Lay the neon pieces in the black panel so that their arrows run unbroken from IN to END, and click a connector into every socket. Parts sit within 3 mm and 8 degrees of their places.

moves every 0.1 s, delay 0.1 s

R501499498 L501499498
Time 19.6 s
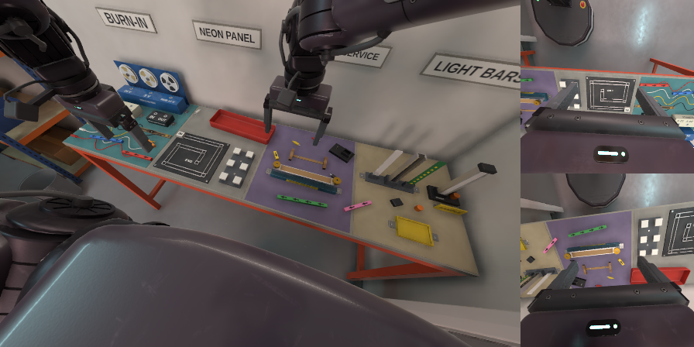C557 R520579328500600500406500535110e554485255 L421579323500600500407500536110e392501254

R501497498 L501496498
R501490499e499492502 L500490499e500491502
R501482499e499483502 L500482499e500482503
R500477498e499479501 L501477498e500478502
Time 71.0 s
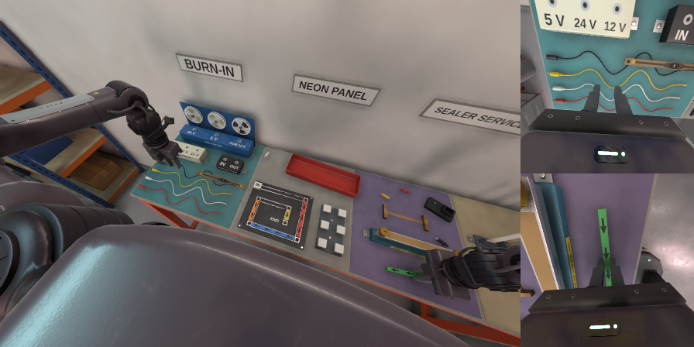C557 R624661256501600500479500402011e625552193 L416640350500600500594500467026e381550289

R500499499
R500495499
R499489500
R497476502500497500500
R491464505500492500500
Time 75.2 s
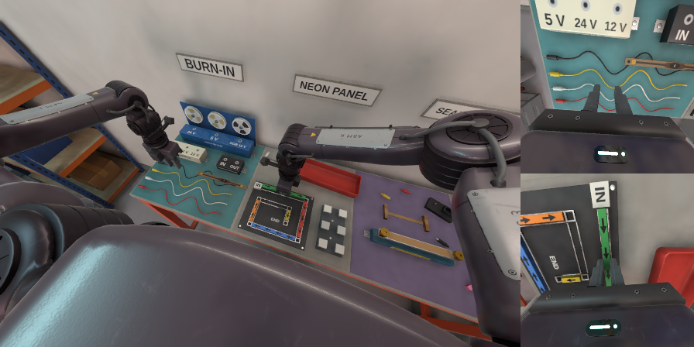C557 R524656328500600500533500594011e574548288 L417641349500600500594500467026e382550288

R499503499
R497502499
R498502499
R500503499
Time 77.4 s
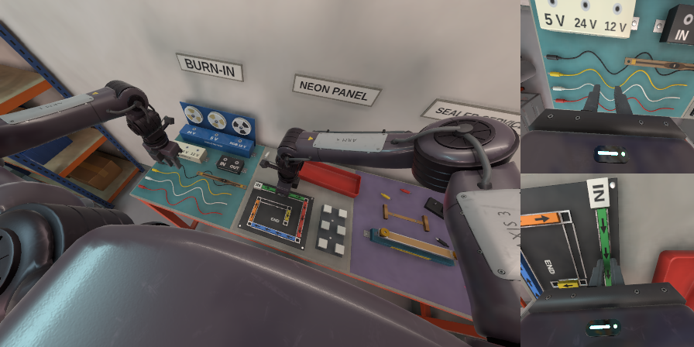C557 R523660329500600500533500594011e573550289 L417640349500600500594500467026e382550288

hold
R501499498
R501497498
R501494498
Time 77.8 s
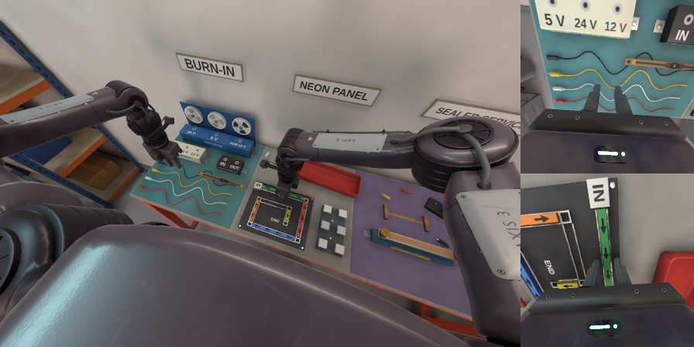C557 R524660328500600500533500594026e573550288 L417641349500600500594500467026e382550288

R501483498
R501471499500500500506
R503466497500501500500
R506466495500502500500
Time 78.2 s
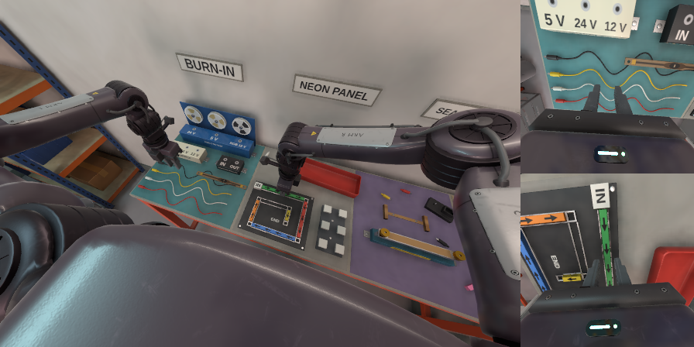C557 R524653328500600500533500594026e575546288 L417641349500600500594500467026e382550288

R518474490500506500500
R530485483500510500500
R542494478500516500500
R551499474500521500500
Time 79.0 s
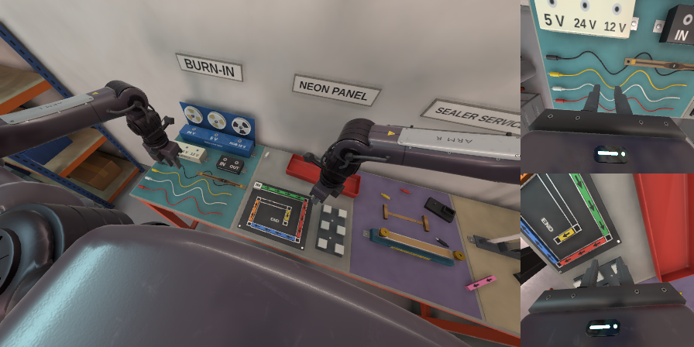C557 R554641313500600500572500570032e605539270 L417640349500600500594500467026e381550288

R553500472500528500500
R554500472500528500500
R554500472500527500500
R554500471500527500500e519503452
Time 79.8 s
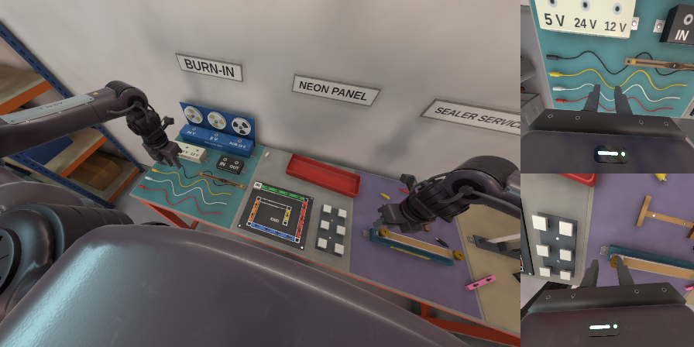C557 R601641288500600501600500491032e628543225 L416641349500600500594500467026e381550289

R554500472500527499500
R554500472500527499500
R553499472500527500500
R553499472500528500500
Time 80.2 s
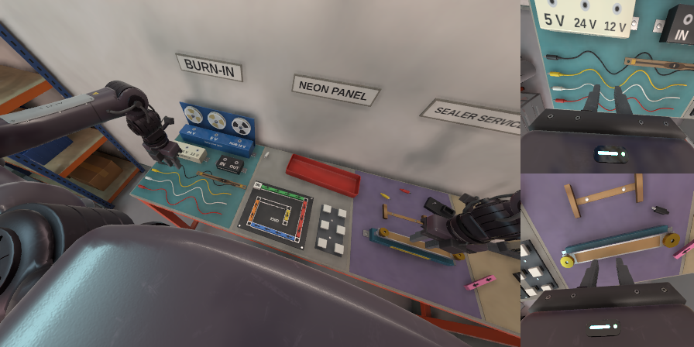C557 R625642276500600500587500450032e628547206 L416641350500600500594500467026e381550289

R553500472500528499500
R553500472499527499500
R553500472499526500500
R552500472500524500500
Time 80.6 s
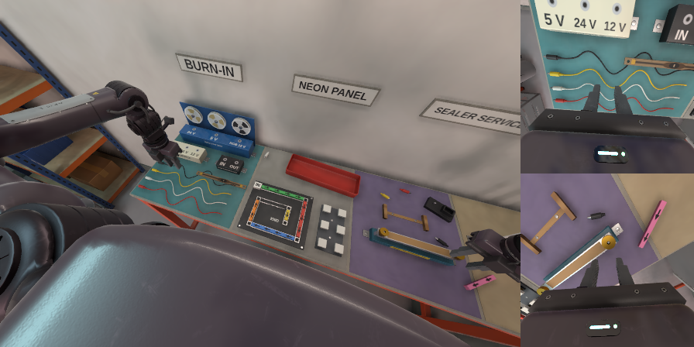C557 R649642263500600500558500419032e626550197 L416641350500600500594500467026e381550289

R546503476500519499500
R539508479500515499500
R526518486500509499500
R512528493500504499500
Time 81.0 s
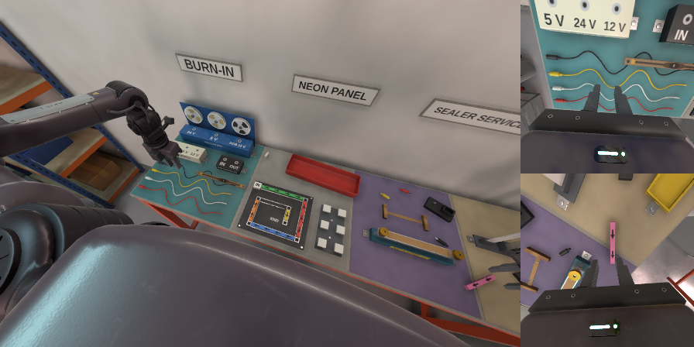C557 R670644252499600500530500405032e627550198 L416640350500600500594500467026e381550289

R504526498
R500516499
R499507499
hold
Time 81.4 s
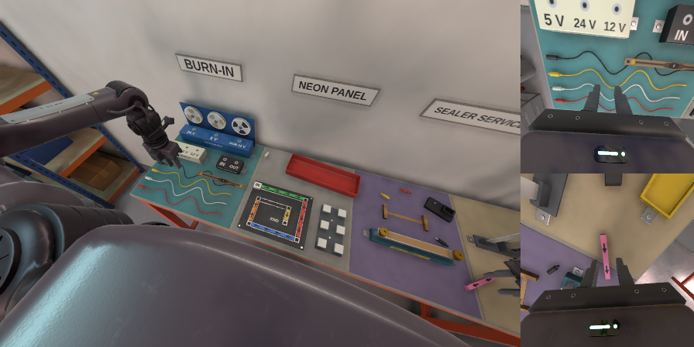C557 R674654250500600500526500404032e627551203 L416641350500600500594500467026e381550289

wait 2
R499499500
hold
R499499500
R498499500
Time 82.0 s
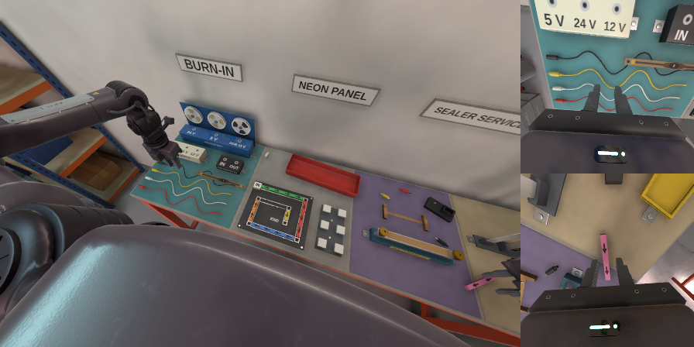C557 R674655250500600500527500404032e628551203 L416641350500600500594500467026e381550289

R498499500
hold
R499499500
hold
R499500499
R498502499
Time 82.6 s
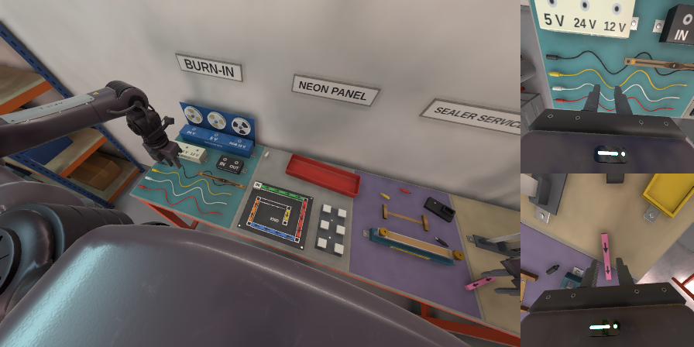C557 R673655251500600500527500404032e628551203 L416641350500600500594500467026e381550289

R497506500
R498512500
R498515500
R498511499
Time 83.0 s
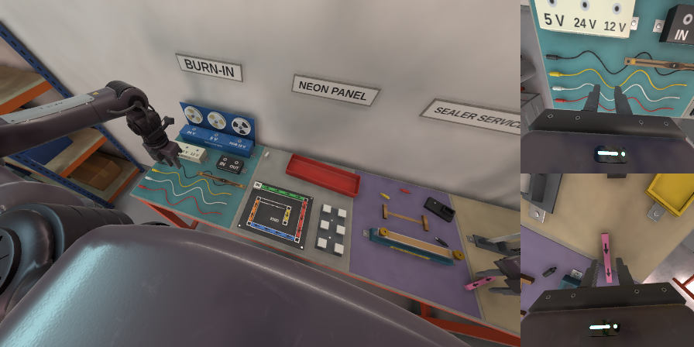C557 R673659251500600500527500404032e628552204 L416641350500600500594500467026e381550289

R499506499500500500476
hold
hold
hold
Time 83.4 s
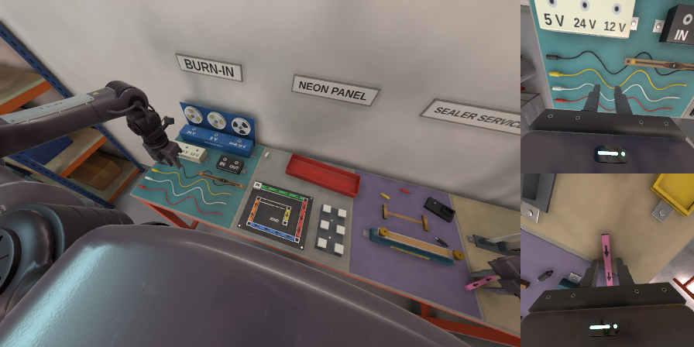C557 R672661251500600500527500404032e628553206 L416641350500600500594500467026e381550289

hold
hold
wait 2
R499498499
R499495499
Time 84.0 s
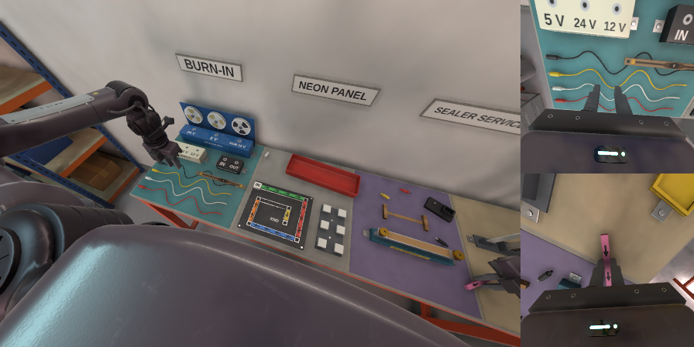C557 R672661251500600500527500404011e628552206 L416641350500600500594500467026e381550289

R498489500
R495477501500499500500
R489466504500497500500
R476462509500492500500
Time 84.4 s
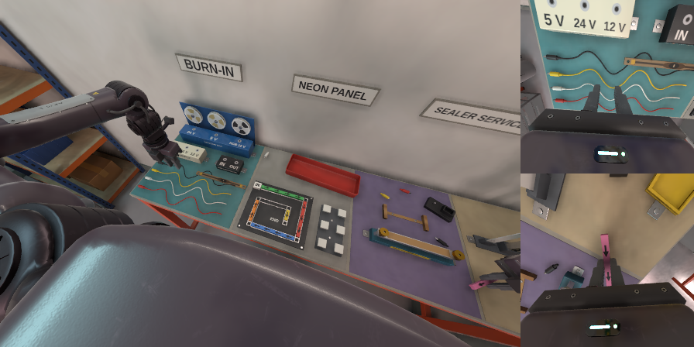C557 R671654252500600500528500404011e627551202 L416640350500600500594500467026e381550289

R462466514500487500500
R451478519500482500500
R445489522500477500500
R444496523500474501500
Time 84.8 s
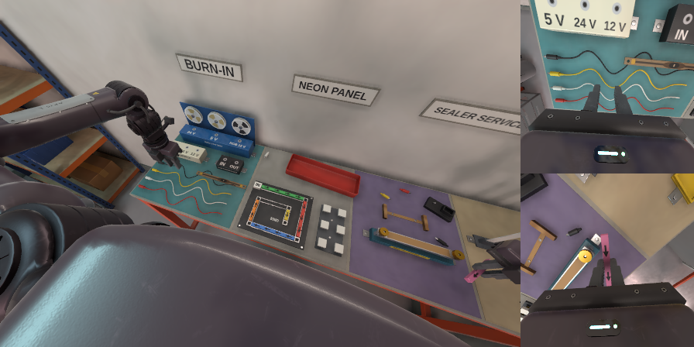C557 R653642259501600500549500413011e626551195 L416640350500600500594500467026e381550289

R443499523500473501500
R443500522500473500500
R443500522500473500500
R443500523500473501500e506495531 Le501500502
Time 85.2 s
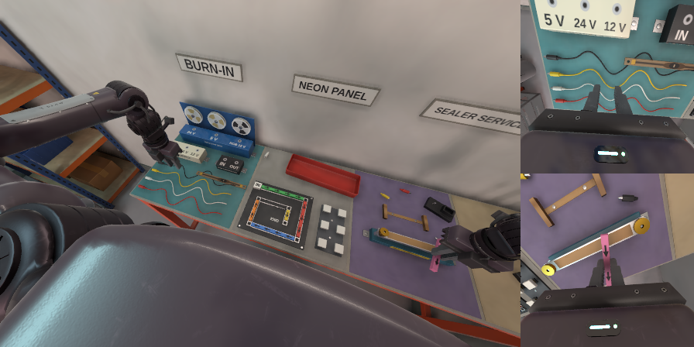C557 R628642270501600500580499441011e627550198 L416641350500600500594500467026e381550289

R443499523500472501500e505493537
R444499523500472501500
R443500522500473501500
R443500522500473500500
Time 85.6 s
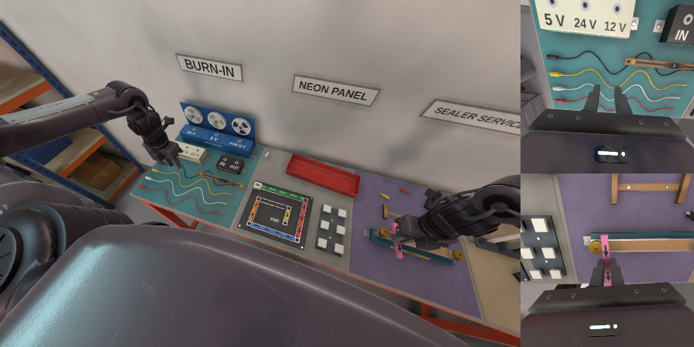C557 R603642280500600500598500480011e629548214 L416641350500600500594500467026e381550289

R444499522500473500500e492494556
R444499522500473501500
R444499522501472501500
R444500522501472501500
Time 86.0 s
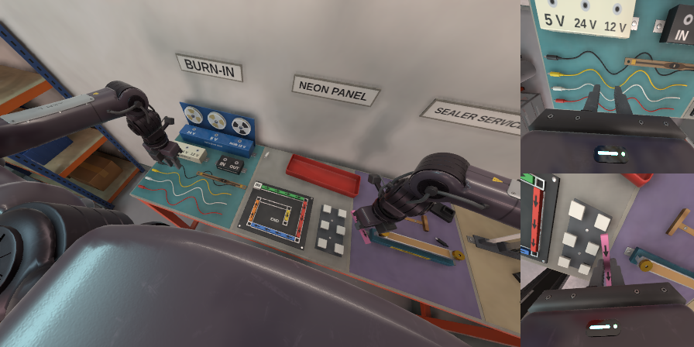C557 R578642291500600500597500522011e626546238 L416641350500600500594500467026e381550289

R444500522500473500500
R443499522500473500500e463498555
R444499522500472501500e459497549
R445499522501472501500
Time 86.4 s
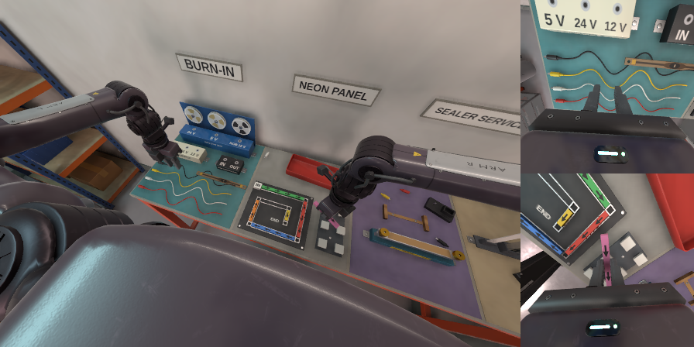C557 R552642301500600500579500561011e613546263 L417641349500600500594500467026e381550288

R444499522501473501500e451494540
R444499521500475500500e444488537
R447500521501477500500e444492530
R453502518501482501500
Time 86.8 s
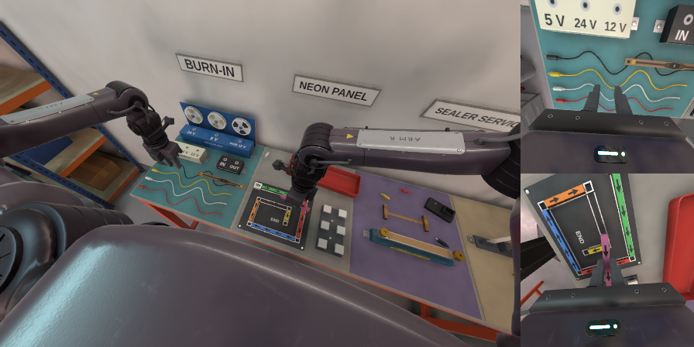C557 R528642312501600499548500587011e591543281 L417641349500600500594500467026e381550288

R464506514500488501500
R479515507500493500500
R491522502501497500500
R498525500
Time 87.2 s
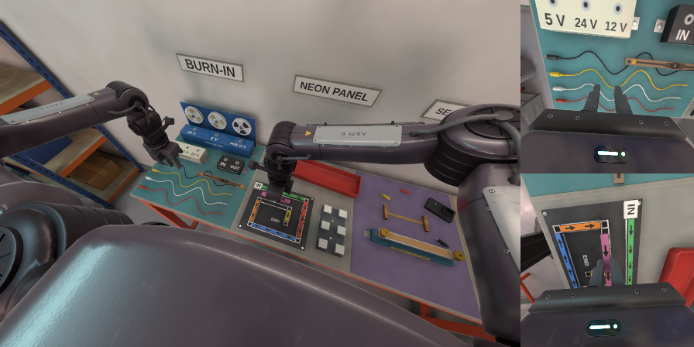C557 R514647317500600499533500594011e575545288 L417641349500600500594500467026e382550288

R500523499
R501515499
R501506499
R501501498
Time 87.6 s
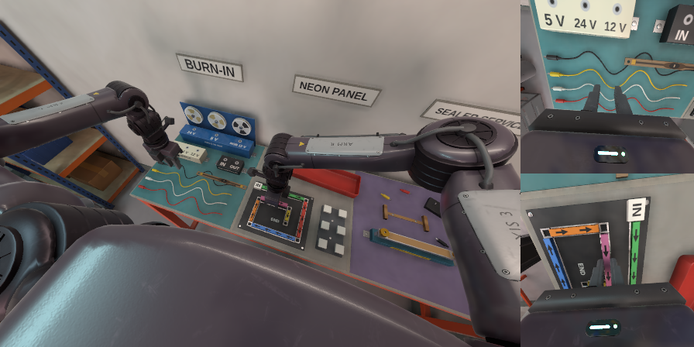C557 R514656317500600500533500594011e572551289 L417641349500600500594500467026e382550288

R501500498
hold
hold
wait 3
R502499497
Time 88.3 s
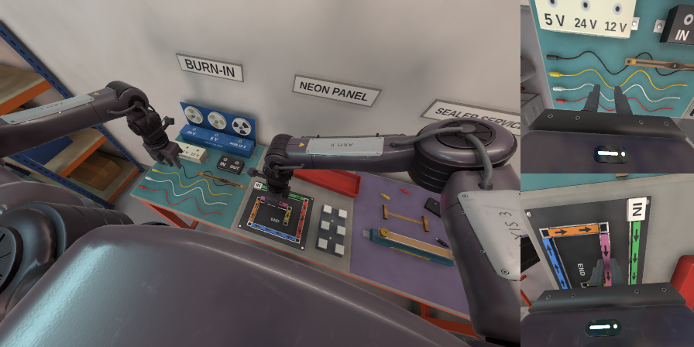C557 R514656317500600500533500594011e572551289 L417641349500600500594500467026e382550288

hold
hold
hold
R501503499499500497500
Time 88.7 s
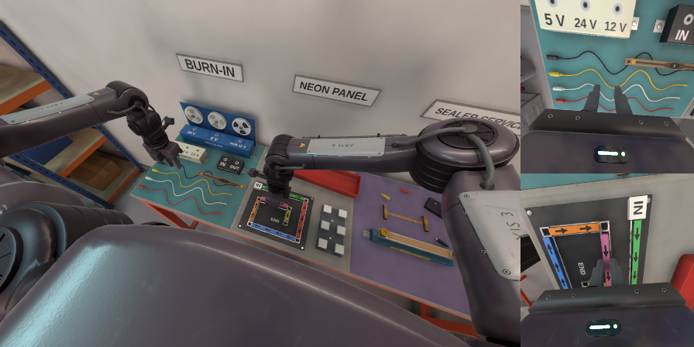C557 R514656317500600500533500594011e573551288 L417641349500600500594500467026e382550288

R502506499498500495500
R501506498
R500505499500500499500
R499503500
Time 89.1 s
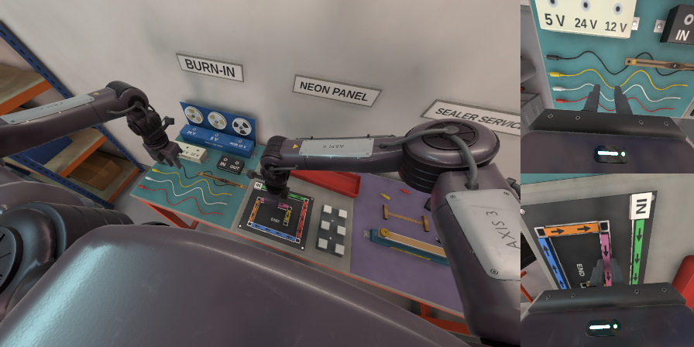C557 R515658317505600498533500594011e569552289 L417641349500600500594500467026e382550288

R499501500
R499501499501500502500
R500502498501500503500
R501502498501500504500
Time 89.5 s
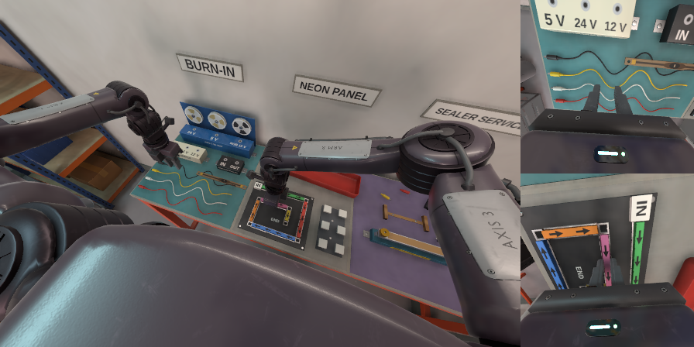C557 R514660317503600499533500594011e569553289 L417641349500600500594500467026e382550288

R502502499501500503500
hold
hold
hold
R500499499
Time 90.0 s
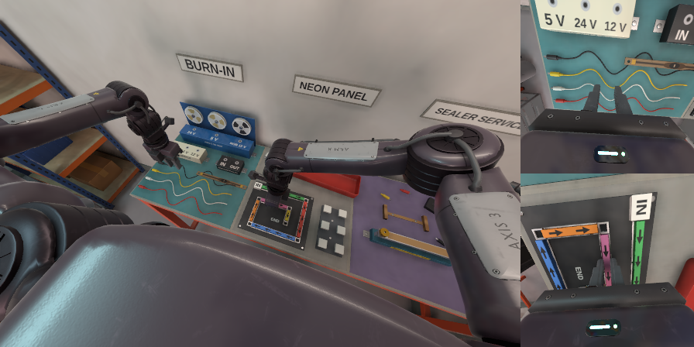C557 R514660317500600500533500594011e572554289 L417641349500600500594500467026e382550289

hold
hold
hold
R501499499500500500515
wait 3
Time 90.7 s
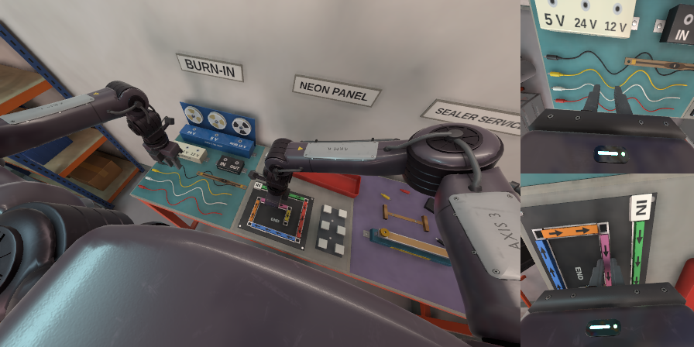C557 R514660317500600499533500594011e572554289 L417641349500600500594500467026e382550288

hold
hold
hold
R500497498
R501493498501500500516
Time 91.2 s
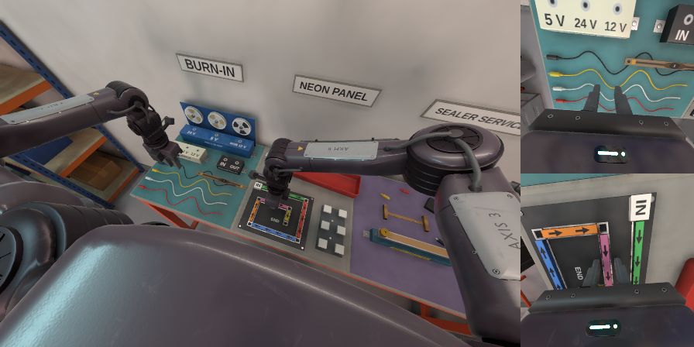C557 R514660317500600500533500594026e572553289 L417641349500600500594500467026e382550288

R503485497
R507476496
R518477490
R531485484
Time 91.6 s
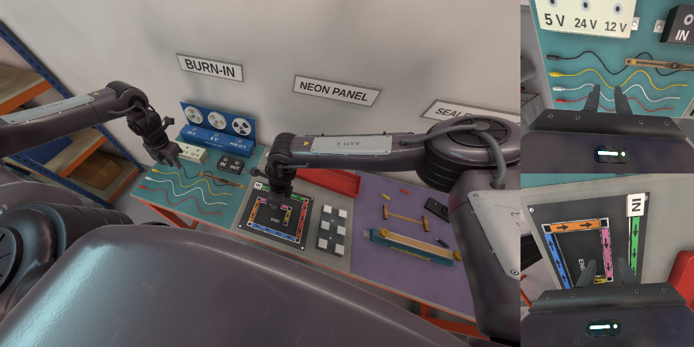C557 R516652316500600501533499594042e575550288 L417641349500600500594500467026e382550288

R543492478
R552497474
R555500472
R555500472
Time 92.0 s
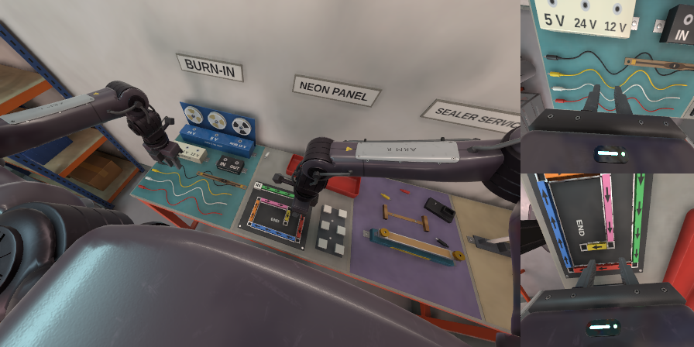C557 R536650306500600501533499594042e592545280 L417641349500600500594500467026e382550288

R549500474
R542499478
R529500485e519494479
R516500491
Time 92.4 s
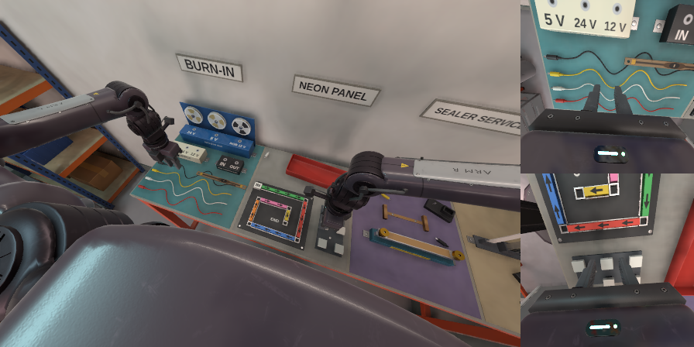C557 R556650296500600501533499594042e610543265 L417641349500600500594500467026e381550289

R506501496
R502504498
hold
R501501499
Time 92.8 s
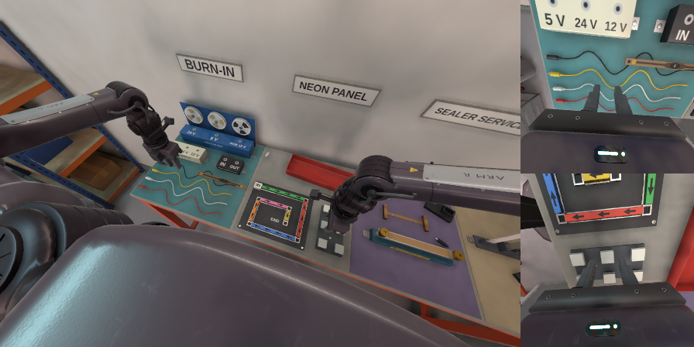C557 R559651295500600500533500594042e613542262 L417641349500600500594500467026e382550289

hold
hold
R500502499
R500506500
R500511500
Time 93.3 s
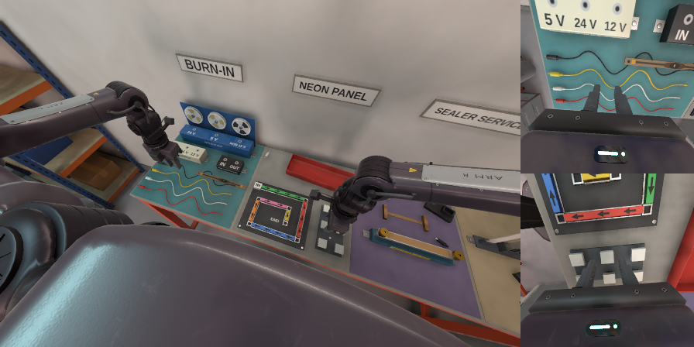C557 R559651295500600500533500594042e613542263 L417641349500600500594500467026e381550289

R500515500
R500512499
R501507498500499501475
R501503498
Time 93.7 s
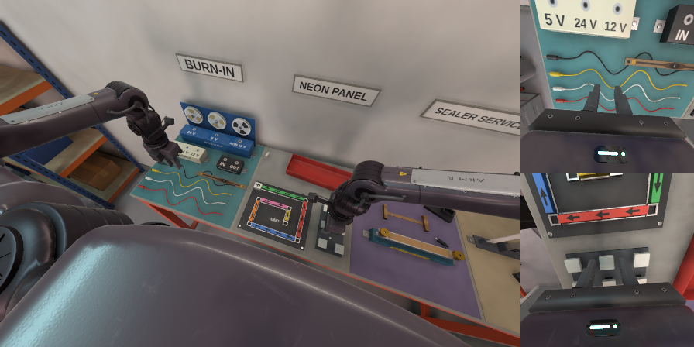C557 R559657295500600500533500594042e612546264 L417641349500600500594500467026e381550289

R500501499500500500500
hold
R500499499
hold
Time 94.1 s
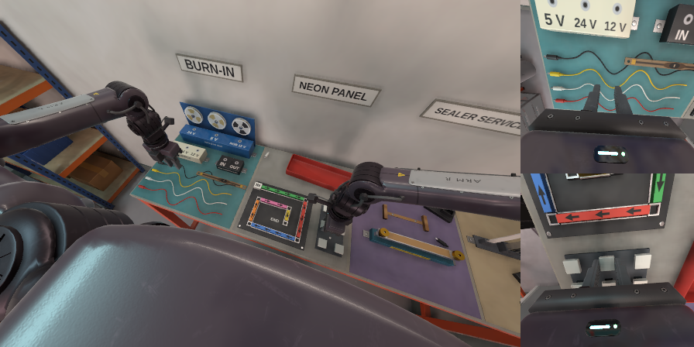C557 R559658295500600500533500595027e611546264 L417641349500600500594500467026e381550289

R501498499
R501493499
R500488499
R497486500
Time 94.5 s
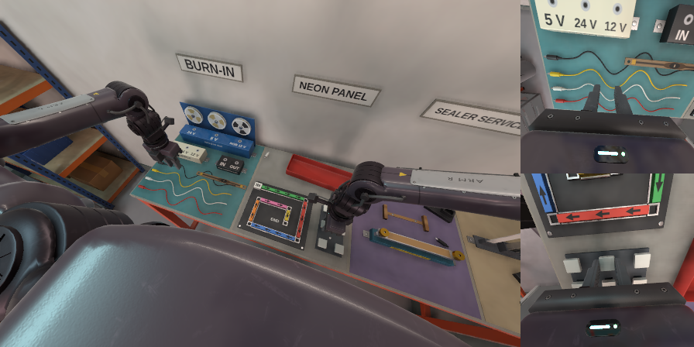C557 R559656295500600500532500595027e612545264 L417641349500600500594500467026e381550289

R492487503
R478492509
R464497515
R453499520
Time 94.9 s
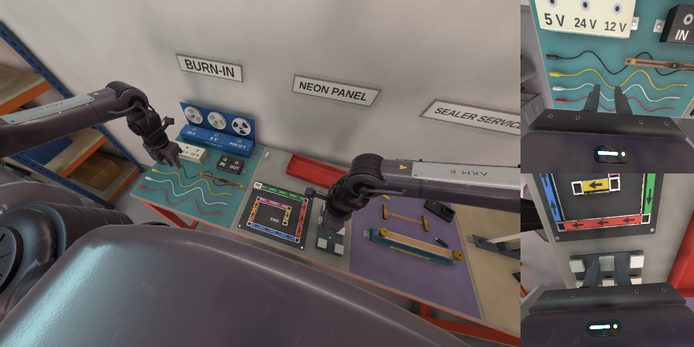C557 R554652298500600500533500595027e609543267 L416641350500600500594500467026e381550289

R446499523
R443500524e449506533
R444500524
R444499524
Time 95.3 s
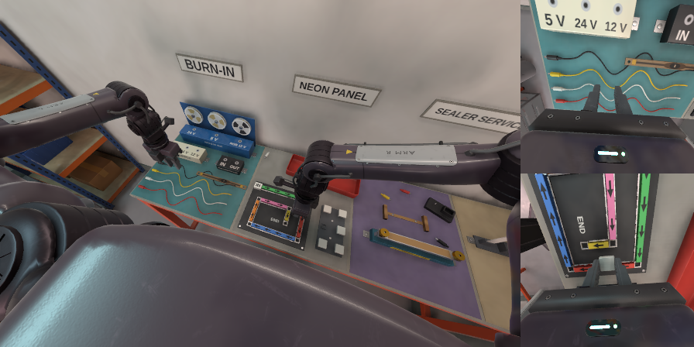C557 R531652308500600499533500595027e590547282 L417641349500600500594500467026e382550288

R445499523
R451499521
R460499517
R475498511
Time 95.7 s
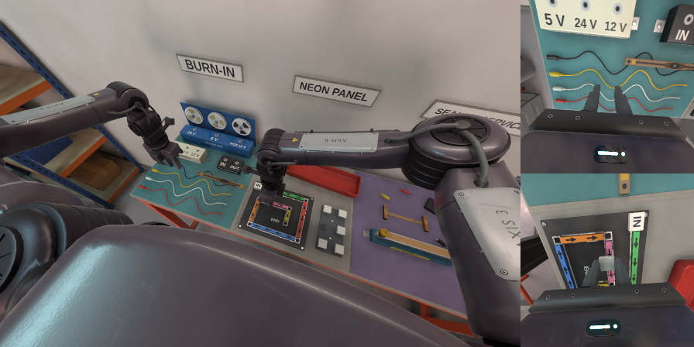C557 R507652319500600499533501595027e567550290 L417641349500600500594500467026e382550288

R489499504
R497503500
R500506499
R501505499
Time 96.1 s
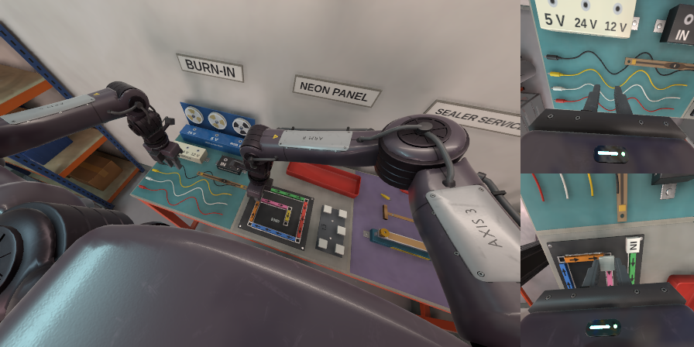C557 R499652322500600500532500595027e559551291 L417641349500600500594500467026e382550288

hold
hold
hold
hold
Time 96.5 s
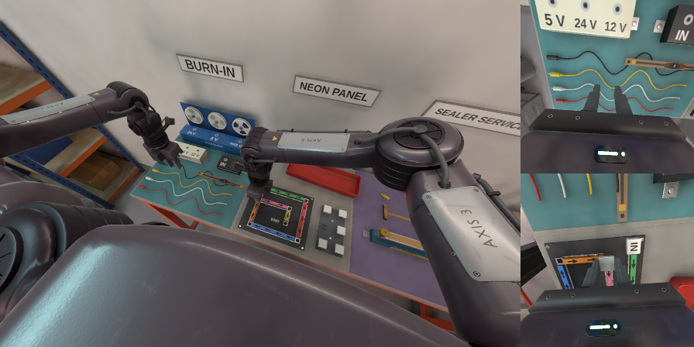C557 R499654322500600500532500595027e559552290 L417641349500600500594500467026e382550288

R502502498
R502506498
R501506498
R500504498
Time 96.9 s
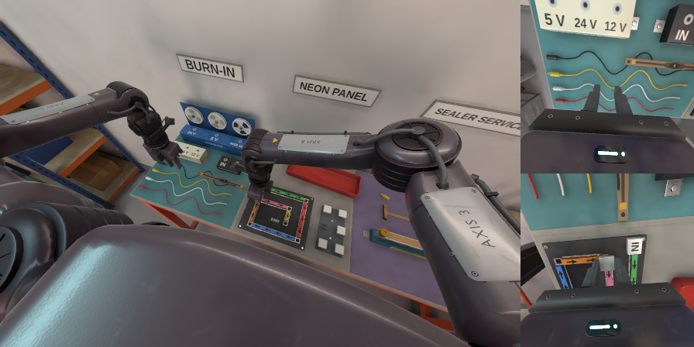C557 R500656322500600500533500595027e559553291 L417641349500600500594500467026e382550288

R501504499
R501504499
hold
hold
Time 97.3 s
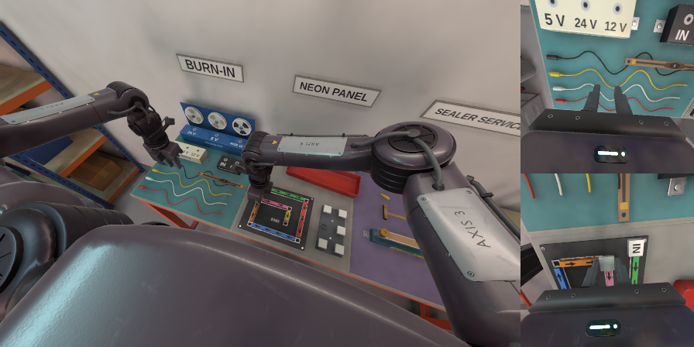C557 R500658322500600500533500595027e558554291 L417641349500600500594500467026e382550288

hold
R501503498
R501506499
R501510499
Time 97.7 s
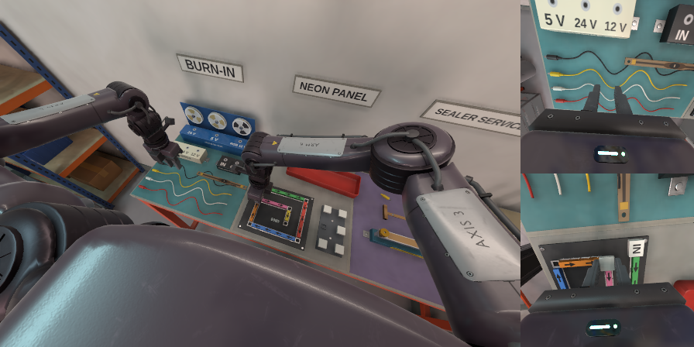C557 R500658322500600500533500595027e558555291 L417641349500600500594500467026e382550289

R501514499
hold
hold
hold
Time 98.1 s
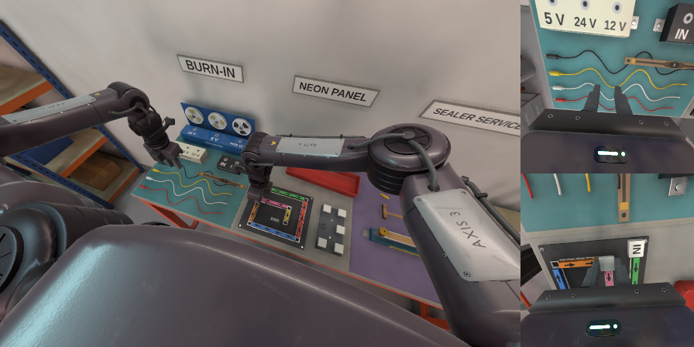C557 R499658324500600500532500595027e557555292 L417641350500600500594500467026e382550290

hold
R501509498
R501504498
R501501498
R501498498
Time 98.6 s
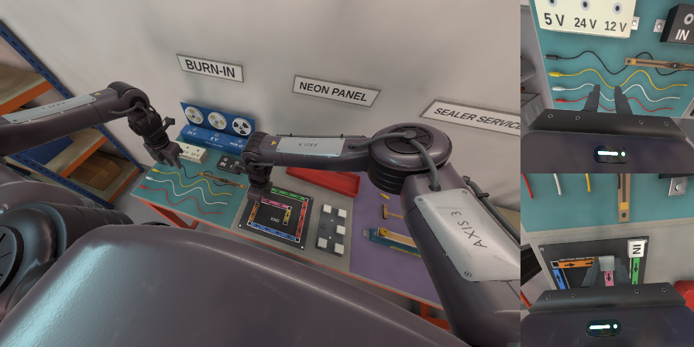C557 R499658323500600500532500595027e557555291 L417641350500600500594500467026e382550290

hold
hold
R501498498500500500511
hold
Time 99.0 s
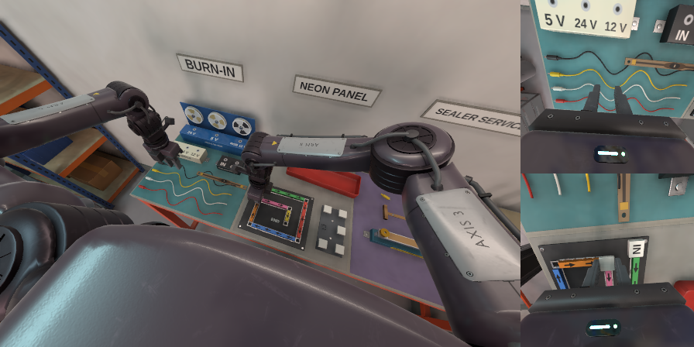C557 R500658322500600500533500595027e558555290 L417641349500600500594500467026e382550288

hold
hold
hold
R501498499
R501495499
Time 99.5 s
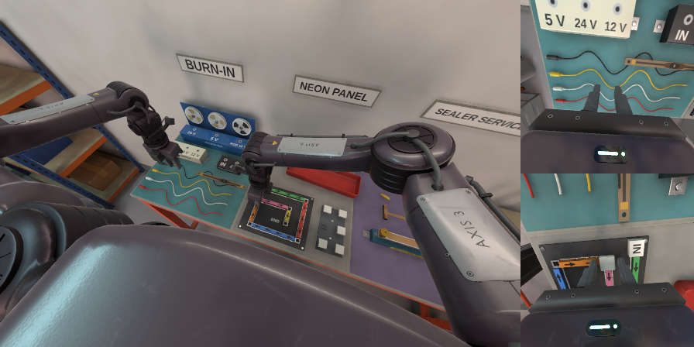C557 R500658322500600500533500595038e558555290 L417641349500600500594500467026e382550288

R500489499
R502484498500502500504
R506483497500503500500
R517487495500509500500
